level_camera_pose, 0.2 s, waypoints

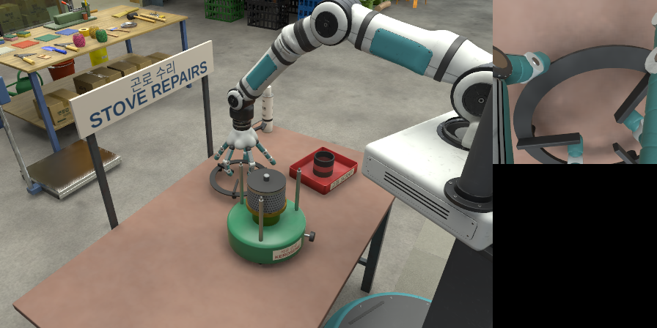R -24 780 1134, 0 100 -3, -19 -3 -98, 92, tips 0 -49 146, 100 -32 140, 33 46 147, -33 47 146, -100 -32 140. Base. Camera 1476, -1 56 83, 100 2 0
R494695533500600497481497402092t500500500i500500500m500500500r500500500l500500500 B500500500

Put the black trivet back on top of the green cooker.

R494671531499600497481497402078t500528490i495501502m484477494r516477494l501500500
